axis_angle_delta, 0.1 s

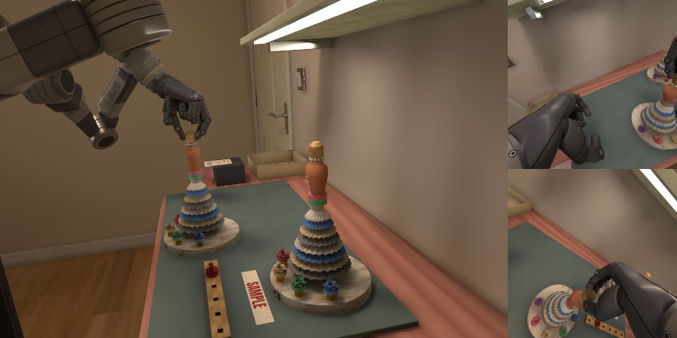R 422 12 1114, 0 1 -100, 100 -8 0, 17, tips 14 31 125, 24 62 126, 6 63 125, -10 42 56, -22 42 51. L 408 234 1102, 0 -34 -94, -100 0 0, 22, tips 17 -21 107, 17 -72 108, 6 -44 74, -10 -40 66, -21 -39 60. Base. Camera 422 -805 1245, 16 95 -27, 98 -19 -7

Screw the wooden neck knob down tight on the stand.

right position: 0.1 0.1 0.0; rotation: -0.02 0.01 -1.00 27.5; gripper: 0.3; thumb: 0.2 1.5 -0.4; index: 0.0 -0.6 -0.2; middle: 0.0 -0.6 -0.2; ring: 0.0 -0.1 0.1; little: 0.0 0.0 0.0
left position: 0.0 0.0 0.0; gripper: 2.2; thumb: 0.0 0.0 0.0; index: 0.0 0.0 0.0; middle: 0.0 0.0 0.0; ring: 0.0 0.0 0.0; little: 0.0 0.0 0.0
base: 0.0 0.0 0.0
